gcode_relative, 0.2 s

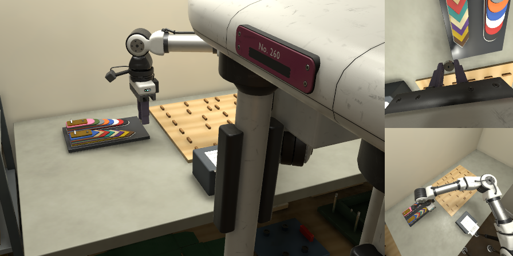R 742 124 81, -1 0 -100, 100 -3 -1, 25. Base. Camera -343 438 620, 82 -35 -45, -39 -92 1

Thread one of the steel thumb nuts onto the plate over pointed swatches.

G91 G1 X11.3 Y45.8 Z-0.3 A0.0 B0.0 C0.0 S15.1
